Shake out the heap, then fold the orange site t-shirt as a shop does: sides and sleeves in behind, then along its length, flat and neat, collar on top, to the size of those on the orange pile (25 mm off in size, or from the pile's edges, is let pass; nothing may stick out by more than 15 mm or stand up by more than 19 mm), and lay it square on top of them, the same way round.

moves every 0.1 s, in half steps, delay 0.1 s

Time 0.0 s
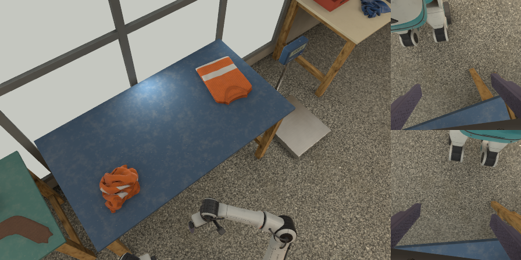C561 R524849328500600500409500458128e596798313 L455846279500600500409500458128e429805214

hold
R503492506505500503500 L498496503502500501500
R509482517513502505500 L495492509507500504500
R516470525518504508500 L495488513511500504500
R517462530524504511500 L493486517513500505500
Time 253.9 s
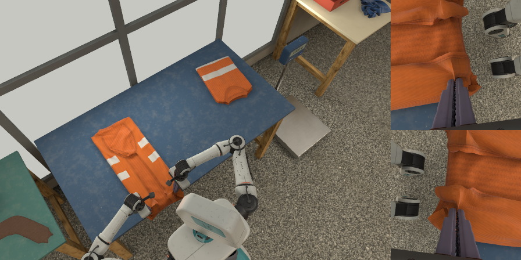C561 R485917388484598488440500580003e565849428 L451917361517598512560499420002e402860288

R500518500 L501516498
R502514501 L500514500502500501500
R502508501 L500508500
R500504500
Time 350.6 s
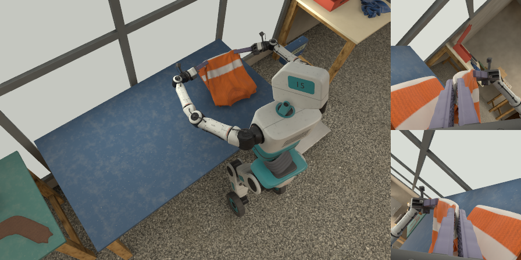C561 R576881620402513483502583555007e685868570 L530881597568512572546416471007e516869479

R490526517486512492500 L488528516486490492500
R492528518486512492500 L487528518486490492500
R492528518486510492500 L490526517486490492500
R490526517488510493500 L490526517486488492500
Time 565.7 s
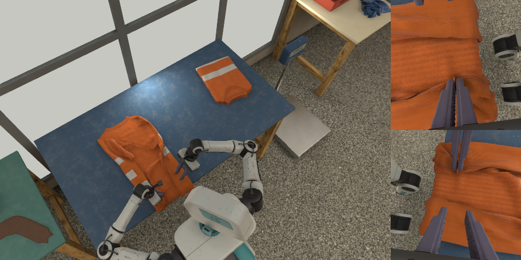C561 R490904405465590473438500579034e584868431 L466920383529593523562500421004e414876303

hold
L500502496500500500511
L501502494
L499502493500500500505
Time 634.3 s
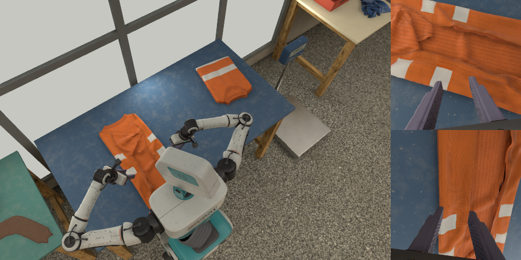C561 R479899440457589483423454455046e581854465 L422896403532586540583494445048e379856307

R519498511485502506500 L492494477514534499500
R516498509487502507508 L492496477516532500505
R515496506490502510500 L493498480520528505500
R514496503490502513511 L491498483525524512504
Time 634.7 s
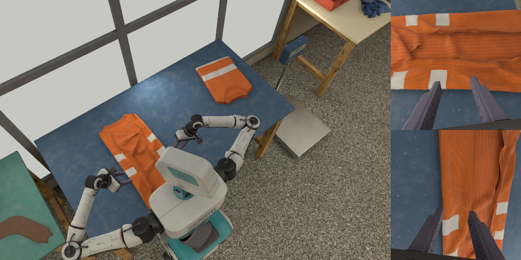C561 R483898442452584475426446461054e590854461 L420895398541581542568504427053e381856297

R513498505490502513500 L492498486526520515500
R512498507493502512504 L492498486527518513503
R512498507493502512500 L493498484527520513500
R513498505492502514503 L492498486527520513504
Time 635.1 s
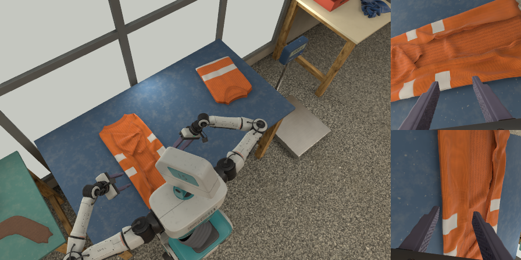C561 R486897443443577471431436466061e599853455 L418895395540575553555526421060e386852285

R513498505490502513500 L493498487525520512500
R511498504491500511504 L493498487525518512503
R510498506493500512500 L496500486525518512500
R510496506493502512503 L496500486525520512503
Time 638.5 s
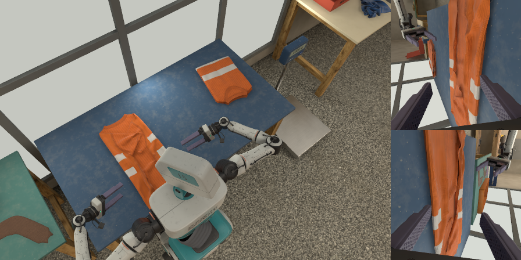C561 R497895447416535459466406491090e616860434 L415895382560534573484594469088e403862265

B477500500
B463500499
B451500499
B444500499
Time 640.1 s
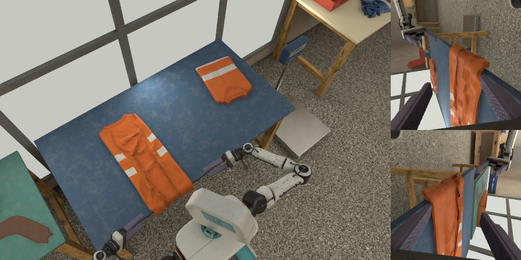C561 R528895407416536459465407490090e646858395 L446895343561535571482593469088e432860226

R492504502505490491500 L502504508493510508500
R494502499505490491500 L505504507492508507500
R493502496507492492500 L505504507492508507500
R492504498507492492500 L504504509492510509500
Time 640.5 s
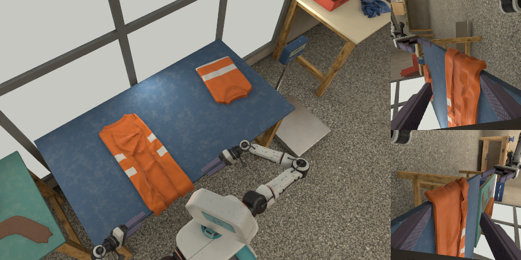C561 R526896407422543455460410484090e643852401 L447896345563542565476590465088e427855231

R492504498506490490500 L505504507492510509500
R493506496506490490500 L505504507492510507500
R494506494506490490500e479480525 L506504506492510507500
R493506496506488490500 L507506504492510509500
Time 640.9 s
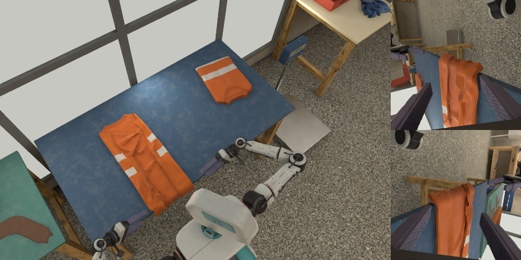C561 R525897406429550451455414477090e638846407 L448897346565550557467586462088e422850236

R493504496505490491500 L510506503493508508500
R494504494e490500510 L510506503495504504500e494488510
R494508494e500510504 L508506502
R494510494e498506503 L507506504
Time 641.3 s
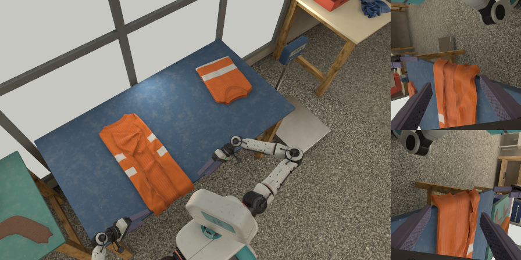C561 R523899405434555449452417472090e635845410 L450899347565555552461583460088e420848239

R494508494 L507508504
R496508495 L507510504
R496508495 L505510503
R496510495 L505510503503500499500e497506501
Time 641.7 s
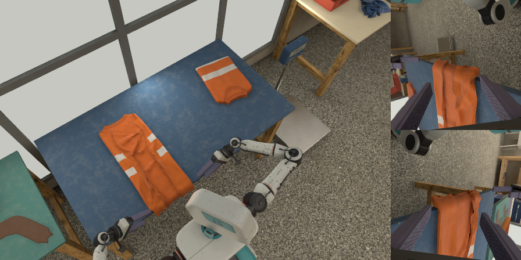C561 R522900404434555449452417472090e634845411 L451900348565555552461583460088e419847240

R497510496501500503500 L505510503e498506499
R497508496 L503508502
R497508496 L506508501
R497510494 L506510501
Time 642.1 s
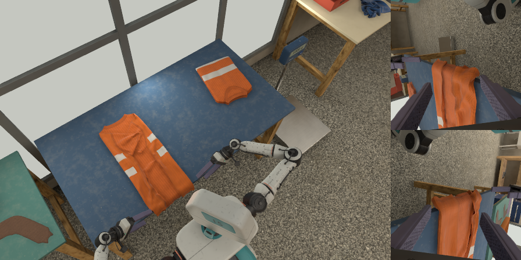C561 R521902403433554449453416472090e634846411 L452902348565554553462584461088e419847241

R497510494 L503510502
R497510496500502500500 L503510502500498500500
R497512496 L503510502
R497510496 L503510502
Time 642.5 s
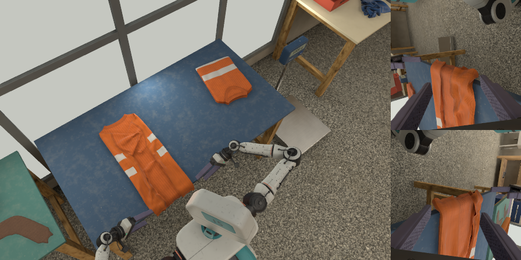C561 R521905402433554450453416472090e634846411 L453905349565554553462584461088e419847241

R497510496499500502500 L505510503501500498500
R497510496 L503510502
R497510496 L503510502
R497510496 L503510502
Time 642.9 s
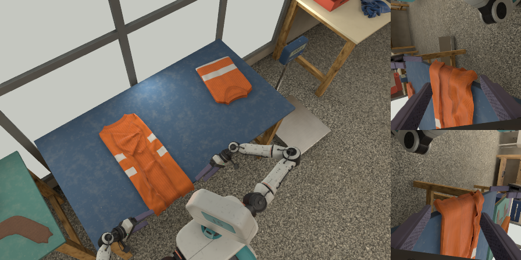C561 R520907401432554450454416473090e633846412 L454907349565554553463584461088e418847242

R497510496 L503510502
R497510496 L505510503
R497510496500502500500 L505510503502500501500
R497510498 L503510502
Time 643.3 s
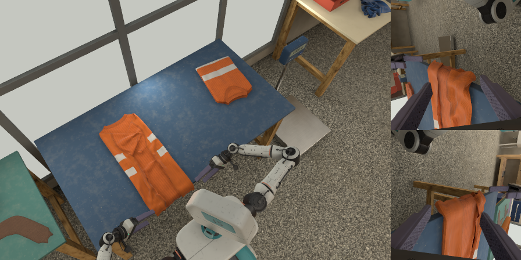C561 R520909400432554450454416473090e632847412 L455909350565554553462584461088e418848243

R497510498499500502500 L502510501501498498500
R497510498 L501510503
R499512497 L501510503
R497510498502502501500 L503512502
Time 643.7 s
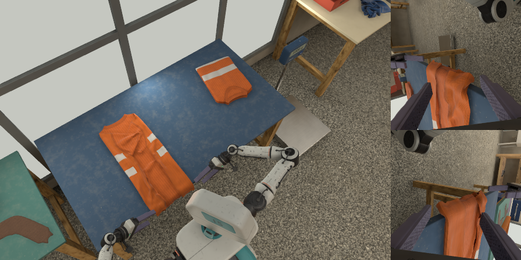C561 R519911400432553450454415473090e632850412 L456911350565553554463584461088e417850243

R496510500 L503512502503498499500
R496510500499502502500 L503510502
R495510497 L503510502
R497510498499502502500 L501510503
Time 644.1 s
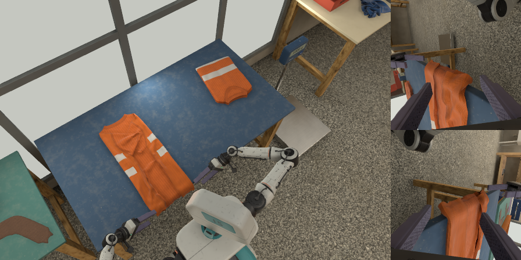C561 R518914399431552451454415474090e632852412 L456914351564553555464585461088e418852243

R496510500 L501512503503498499500
R497512498e501518494 L503512504e505516496
R496510500500502500500e503520495 L503510502e506520497
R496510500e502514497 L502510501501498498500e508526493
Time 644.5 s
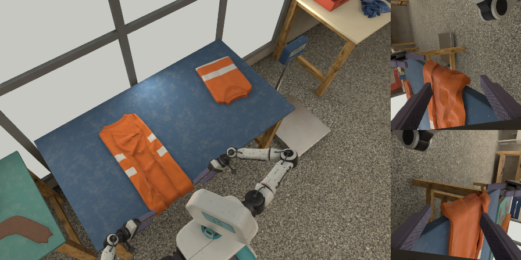C561 R517916399430552451455415474090e632856412 L457916351564552557464585462088e418855243

R496510500501502503500e501510498 L501510503e507520492
R496510500e502510497 L501512503e502514497
R497510498499502502500e501512498 L502510505502498501500e504512497
R497512498e499512497 L500510504503498499500e502512497
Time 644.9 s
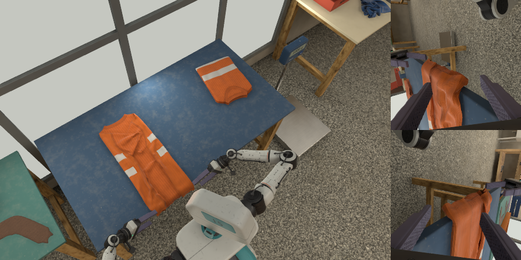C561 R516918399429551452455414475090e632858411 L457918352564551558465586462088e419859242

R497512498500502500500e499512497 L501510503501498498500e503514499
R496510500500502500500e501510498 L500510504e503512499
R497510498499502502500e499512497 L501512503500498500500e503512499
R496510500e502512497 L498512503502498501500e504512497
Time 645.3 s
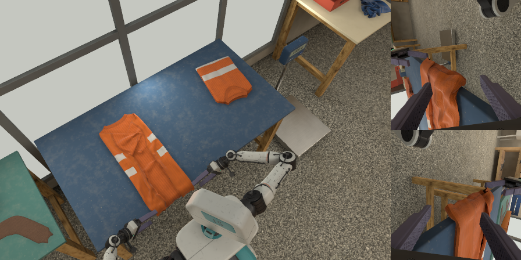C561 R515921399428551453455414476090e632861411 L457920353563551559466586462088e420862242

R496510500502502501500e499512497 L498510503503498499500e504512497
R496508500502502501500e501510498 L500508504e503510499
L501504503500498500500e503508499
Le501500498
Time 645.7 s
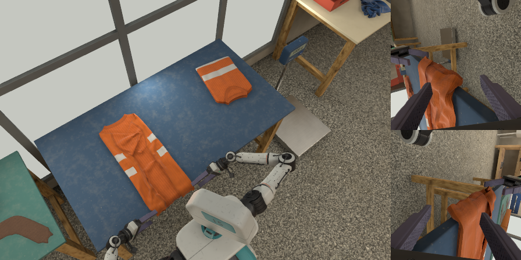C561 R514923399427550454456414476090e632863411 L457923354562550560467587463088e420864242

hold
hold
R498502499 L502500501
R495504497 L504502505
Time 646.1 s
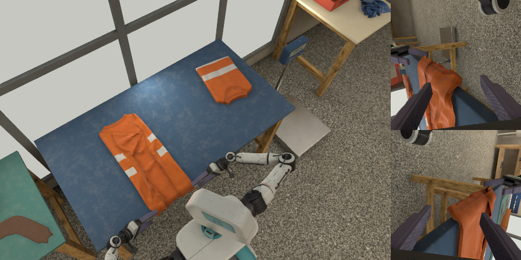C561 R514923398427550454456414476090e632863411 L457923353562550561467587462088e420864242

R493504496 L505504507
R491504495 L507506508
R491506495 L507506508
R490506497 L507504508
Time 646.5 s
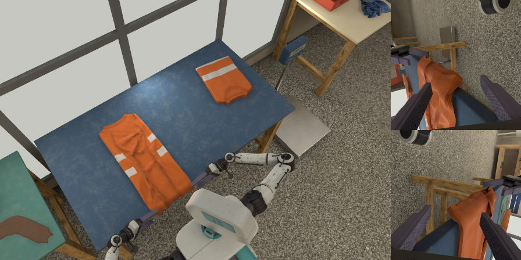C561 R513923397427550454456413476090e631865411 L458924355562550560467587463088e420867243

R490504497 L505502507
R491502495 L507502508
R491504495 L507504508
R490504494 L507504508
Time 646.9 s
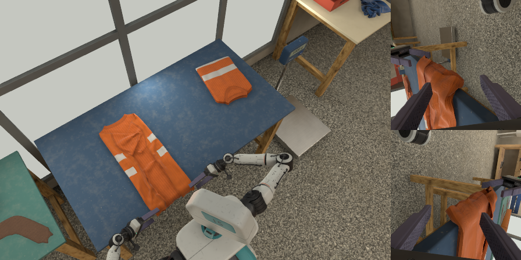C561 R511924397427550454456413476090e629866412 L460924357562550560467587463088e420869244

R490502494 L507502508
R491500495 L509500508
R491500495 L509500508
R490502494 L507500508
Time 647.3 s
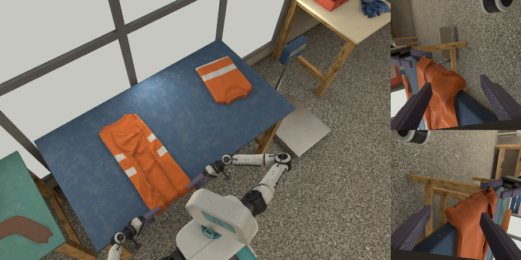C561 R508925395427550454456414476090e628868413 L462925359562550560467587462088e420871246

R490502494 L507502508
R491500495 L507502508
R491500492 L508500507
R491500492 L508500507
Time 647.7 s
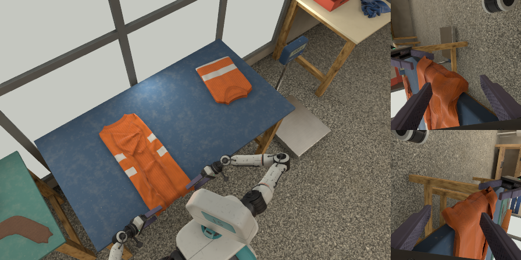C561 R506925394427550454456413476090e626869413 L463925360562550560467587463088e420872247

R491500495 L509500508500502500500
R491500495 L509500508
R491500492 L508502507
R491500492 L508500507
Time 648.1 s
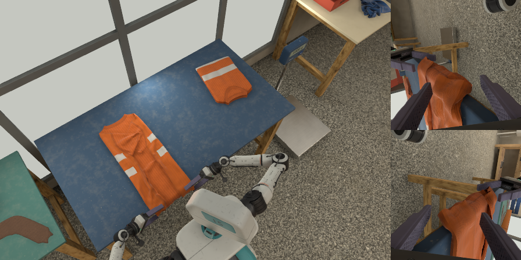C561 R504925393427550454456414476090e625870414 L465925362563550560466587463088e420874249

R492500493 L509500508
R492500493 L509500508
R492500493 L508500507
R491500492 L508500507
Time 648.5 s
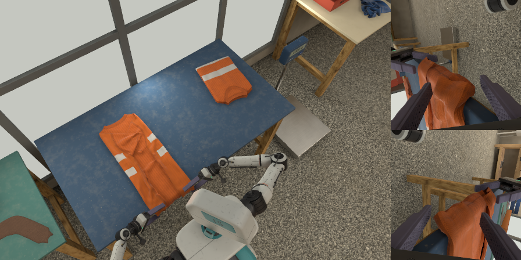C561 R502925391427550454456414476090e624871415 L467925364563550560467587463088e420876250

R492500493 L506500506
R497500498 L503500502
hold
hold
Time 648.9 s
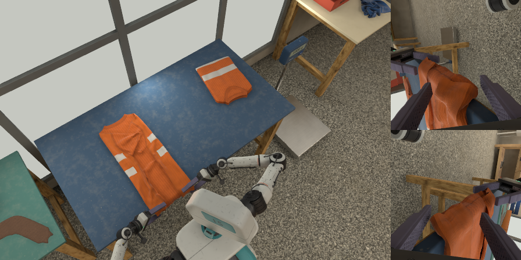C561 R501925390427550454456413476090e623871415 L468925364563550560466587463088e420876251

L500500500
R500498500497500501488 L500496500500498500489
R501492503 L500492500
R503488502500500500478 L499488497500500500479
R504488500 L497488496
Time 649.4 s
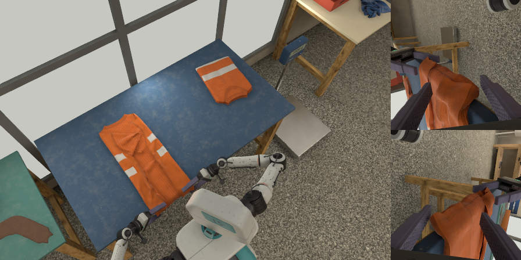C561 R501924391426549454456413477087e623871415 L468924364562550560467587463088e420875250

R504490500500500500480 L498490495500500500475
R507492499 L498492495
R507492499500500500488 L498492492500500500488
R509492500 L498492492
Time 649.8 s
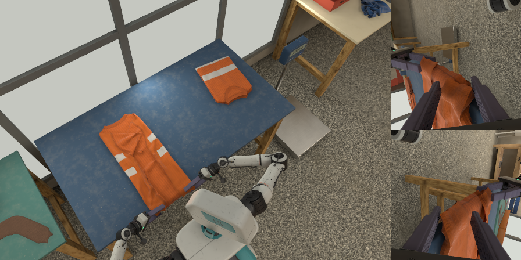C561 R503922391426550454456413477046e625869414 L468922363562550560467587463046e419873249

R509494500500500500488 L498494492500500500490
R507496499 L498496492500500500488
R506496501 L497496494
R507498504 L496498495
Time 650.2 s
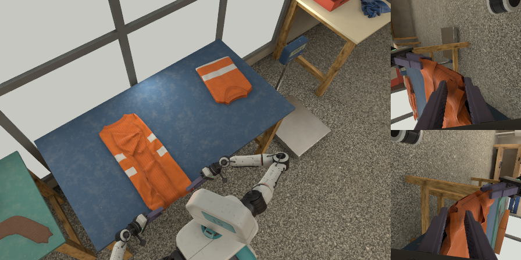C561 R504921391426550454456413477032e626868414 L467920361562550560467586463032e419871247

R505498503 L497498496
hold
hold
hold
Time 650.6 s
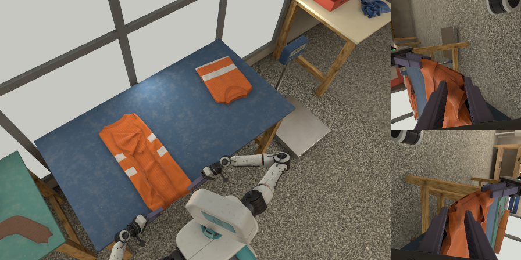C561 R505920391426550454456413477032e627867413 L467920361562550560467587463032e420870247

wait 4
R502500501500500500468 L498502499500500500468
R501502503 L495502497
R503502504 L493502496
R503502504 L494504499
R504504505 L496504500
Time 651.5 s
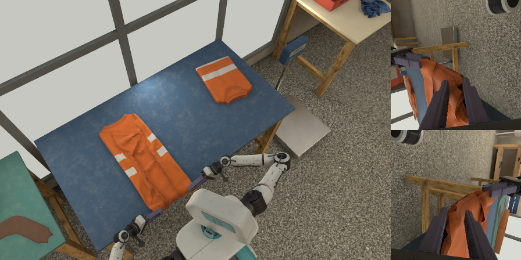C561 R506921392426550454456413477011e627867413 L466921360562550560467587463004e420870246

R504504505 L497504498
hold
hold
R500502500
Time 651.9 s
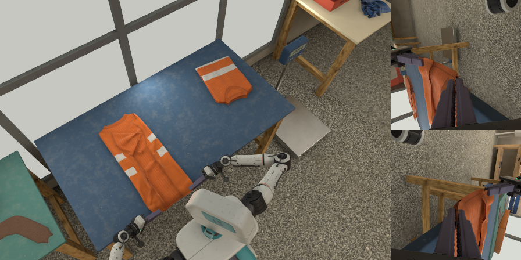C561 R506921392427550454456413477005e627867413 L465921360562550560467587463003e420870246

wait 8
R500498500
R499492502497502498500 L497494501497496496500
R498486503490504497500 L497486501494494490500
R498480503485506494500 L496480503492494486500
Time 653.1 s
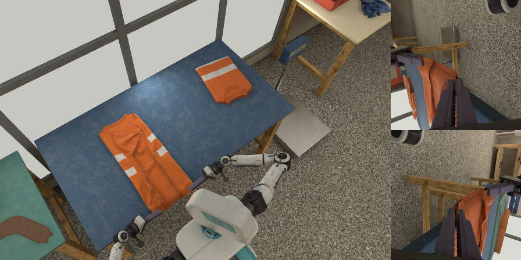C561 R506920392427549453455413479005e627867413 L465920360562550561469587461003e420870246

R495476504483508493500 L497476505490492485500
R494474506483510493500 L496474507490490485500
R496472507481510494500 L494472506489490482500
R495468509478510494500 L493468508488490480500
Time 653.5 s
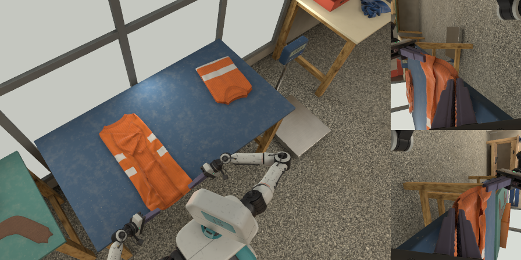C561 R505915393426547452449414493005e627866414 L464915361564547561482586453003e419868246

R491466511478510494500 L491466511488490480500
R489462512476508493500 L490464513489492478500
R488458514473508494500 L487460515490492476500
R486456517472510496500 L485456519490490474500
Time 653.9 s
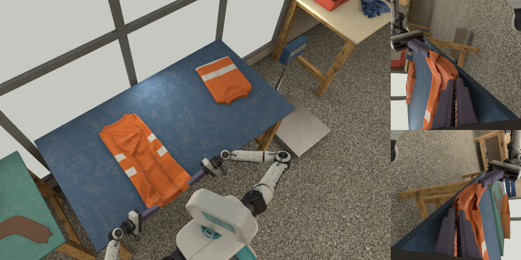C561 R503907396425542449446417512005e626865415 L462907363567542562499583444003e418869248

R484454521472510496500 L484454521490490474500
R483454522472510496500e488496509 L483452522490490474500
R480452523472510496500e487492511 L483452522490490474500
R480450523473508494500 L483450522489492475500
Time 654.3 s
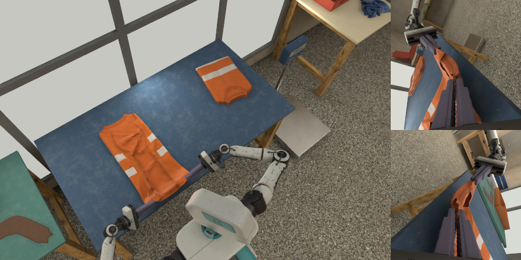C561 R500897401422534447445424533005e624864417 L458897368570534563519576438003e417870251

R482450524473508494500 L479450525489492475500
R482450524472508496500 L481450526489492475500
R479450525474508497500 L481450526490492476500
R478448527475508495500 L479450525490492476500
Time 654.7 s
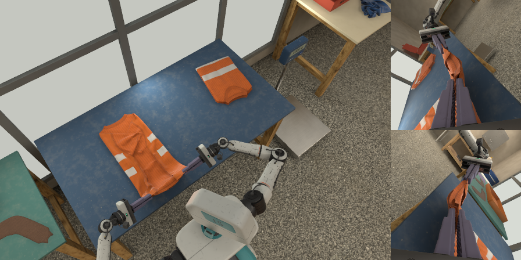C561 R496886406420526445444435551005e620864419 L454886373571526565536565434003e416871256

R478450527475508495500 L478450527490492476500
R478452527475508495500 L480452528490492476500
R478456527472506496500 L480454528489492475500
R478458527473506494500 L477458528489494475500
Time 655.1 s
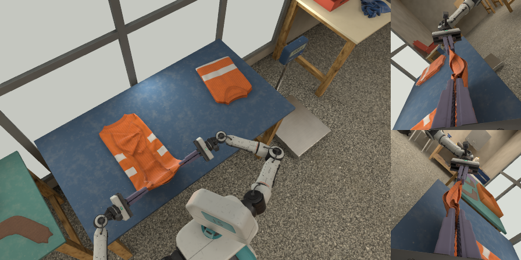C561 R491875412418518446445448565005e615864421 L450875379572519567551552431003e414872261

R478460527474508493500 L477462528488494477500
R480464528476508493500 L478464527488494477500e492492523
R480466528476506493500 L479466525488492477500
R479468525477506492500 L479468525487494479500
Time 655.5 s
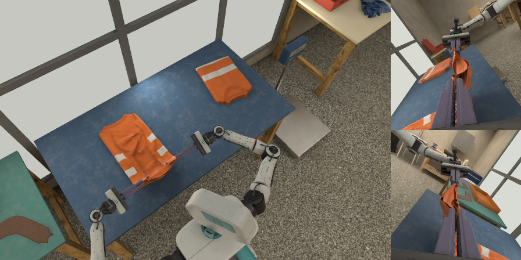C561 R486866418416512447446464576005e611864424 L445867385572512569561535429003e413871267

R479470525477506492500 L481470526487494481500
R481474526479506493500 L482472524489494482500
R483476522481504494500 L482476524489494482500
R484478521481504494500 L481478521489496482500
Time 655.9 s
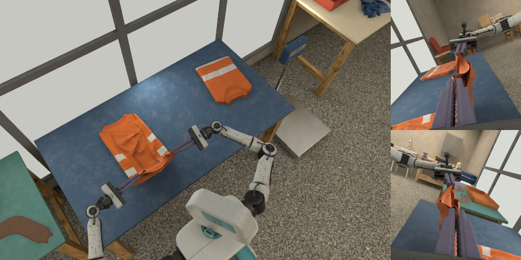C561 R482860424415508448448481583005e606863426 L441860391570509571568519429003e411870273

R484480521482504495500e484488507 L482480520491496483500
R485484519485504494500 L486484517492496486500
R487486515487504495500 L489486515492496489500
R493492508 L492492509
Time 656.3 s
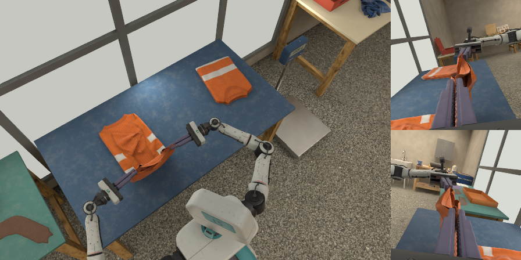C561 R478856428414506449449494586005e602861427 L437856395569506572572506430003e411869277

L498496503
hold
R500500500
hold
